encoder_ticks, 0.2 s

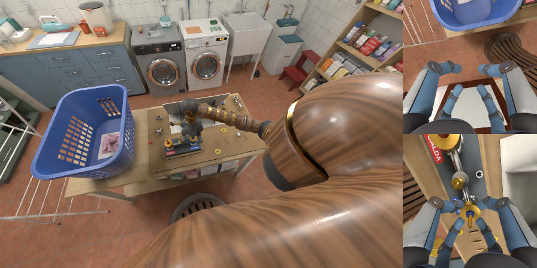R joints 64 46 -98 126 49 -109 132, 500 -187 908, 0 -1 -100, 26 -96 1, 49, tips 0 -33 179, 34 1 179, 1 36 179, -34 0 178. L joints 102 101 -65 132 115 -100 144, 386 479 1306, 0 0 -100, 34 -94 0, 60, tips 0 40 178, 40 0 178, 0 -40 179, -40 0 178. Torso joints 420. Base. Head -28 58. Camera 95 -30 1650, 46 -25 -85, -47 -88 0
2772,2570,938,3476,2600,803,3554,49,0,-33,179,34,1,179,1,36,179,-34,0,178,3204,3193,1305,3545,3353,905,3691,60,0,40,178,40,0,178,0,-40,179,-40,0,178,420,0,0,2048,1729,2711

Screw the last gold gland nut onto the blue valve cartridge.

2760,2652,902,3480,2660,874,3316,53,0,-34,178,36,1,178,1,38,178,-36,0,178,3205,3192,1305,3545,3353,905,3690,60,0,40,178,40,0,179,0,-40,178,-40,0,179,420,0,0,2048,1730,2711
